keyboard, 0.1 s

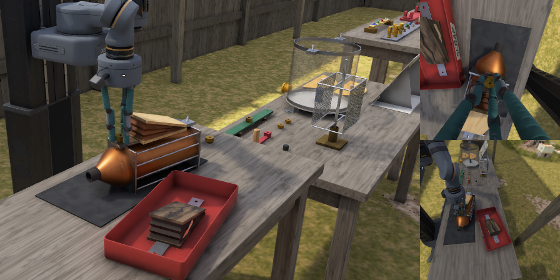R -189 496 1118, 0 100 0, -95 0 -31, 25. Base. Camera 638, 3 40 91, 100 -6 0

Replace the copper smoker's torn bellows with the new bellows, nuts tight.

> z17
